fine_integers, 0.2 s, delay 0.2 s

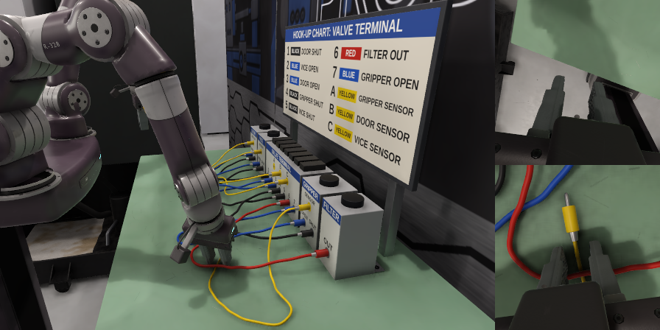R 422 -265 16, 18 29 -94, 85 -53 0, 28. L 251 423 164, 0 1 -100, 18 -98 -1, 30. Base. Camera 345 -841 448, 23 91 -35, 97 -25 -1
42213,-26534,1633,-25671,-14211,-4555,2774,25062,42340,16375,-31160,-2787,-25,2976,0,0,0

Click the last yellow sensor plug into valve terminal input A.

42538,-26047,1668,-25678,-14207,-4549,2768,25041,42311,16392,-31156,-2786,-27,2976,0,0,0
